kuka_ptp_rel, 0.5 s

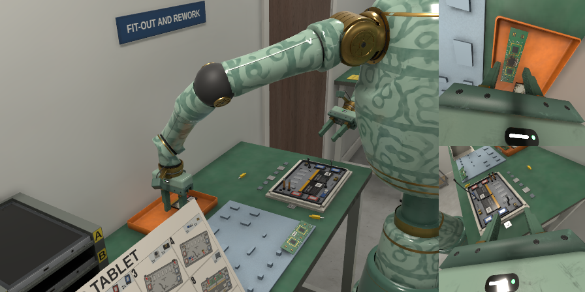R joints 48 5 -57 37 -99 86 -129, 454 28 105, -27 82 -51, 95 32 0, 50. L joints 7 81 -50 70 109 -52 -53, 245 640 57, 0 1 -100, 76 65 1, 47. Torso joints 479. Base. Camera -778 769 717, 88 -23 -41, -28 -96 -5

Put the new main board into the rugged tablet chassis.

R: PTP_REL {A1 0.04, A2 -0.07, A3 -0.01, A4 -0.13, A5 -0.01, A6 0.01, A7 -0.03}
L: PTP_REL {A1 -8.79, A2 12.87, A3 -6.43, A4 28.05, A5 -20.11, A6 17.70, A7 24.45}
L: GRIP(51.9)
